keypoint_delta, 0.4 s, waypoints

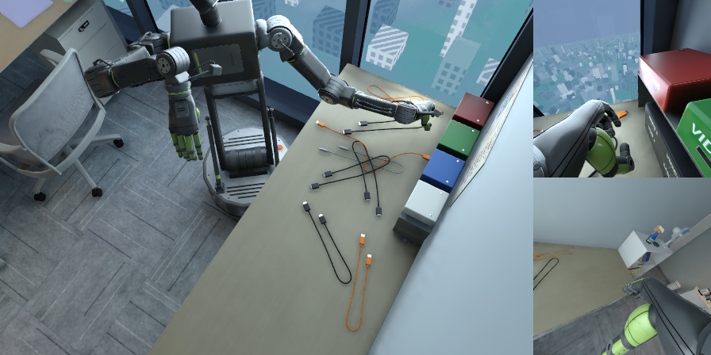R -273 1001 625, 0 100 0, 10 0 -99, 96, tips 15 -12 123, 21 106 124, 4 106 125, -13 107 122, -28 104 102. L 530 1461 942, 46 87 -15, -39 5 -92, 18, tips 17 -24 106, 17 -70 108, 6 -44 74, -10 -40 66, -21 -39 60. Base. Camera 1526, -7 89 44, 100 8 0

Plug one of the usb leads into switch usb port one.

R499500500501500500501500500 L544527578501500499498502499t499500499i500500500m500500499r500500499l500500500 B500500500
